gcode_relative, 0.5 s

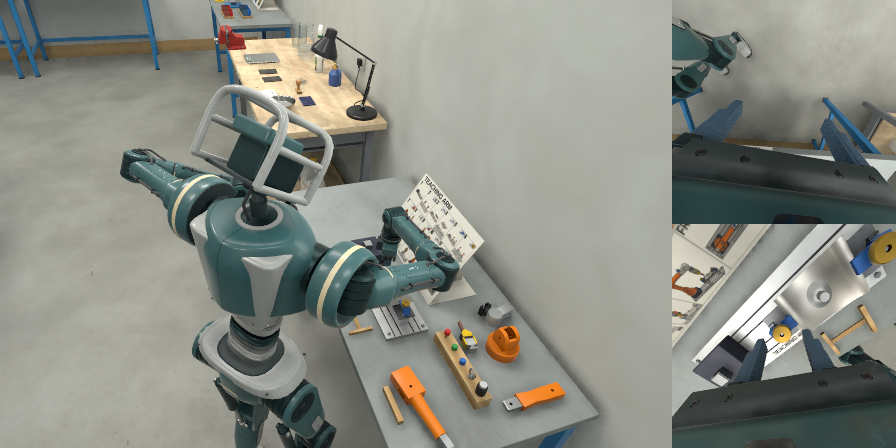R 516 -99 895, 0 -1 -100, -91 -41 0, 50. L 300 344 930, 0 0 -100, 71 70 0, 110. Base. Camera -530 -558 1956, 66 43 -62, 57 -82 5

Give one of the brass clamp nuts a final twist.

T1 G91 G1 X3.3 Y-0.7 Z-21.0 A0.4 B0.4 C-0.6 S49.8
